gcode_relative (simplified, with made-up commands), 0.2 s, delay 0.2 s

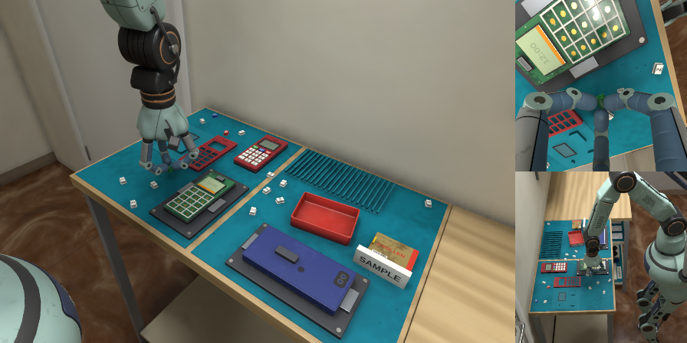R 382 79 52, 0 1 -100, -52 85 1, 9, tips 0 -14 133, 10 6 133, -10 6 132. Base. Camera 34 -376 471, 66 44 -61, 58 -81 4

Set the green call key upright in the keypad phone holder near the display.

G91 G1 X1.9 Y-18.0 Z-7.3 A0.0 B-0.3 C-0.5 S0.0
